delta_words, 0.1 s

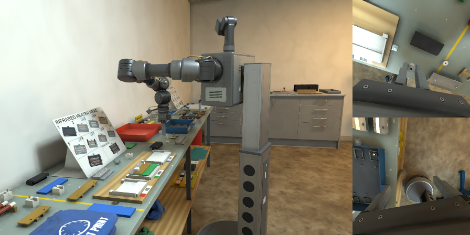R 246 314 1972, 0 100 0, 99 0 12, 110. L -80 354 1408, 1 100 0, 9 0 100, 20. Base. Camera 461, 0 18 98, 100 2 0

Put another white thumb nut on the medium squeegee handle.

R left 1 up 1 near 1 tipaway 0 L left 31 near 46 ccw 19 close 8 B500500500
